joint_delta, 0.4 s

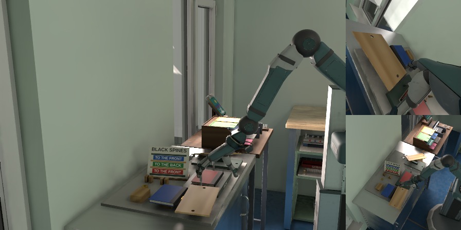R joints 82 38 116 -11 -8, 142 -538 110, -8 -3 -100, 24 -97 1, 96, tips 15 -25 116, 21 119 116, 4 119 118. Torso joints 792. Base. Camera 1483 -351 667, -94 -25 -22, -26 97 -2

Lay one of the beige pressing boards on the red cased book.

R500500500501500500t500500500i500500500m500500500 B595495442
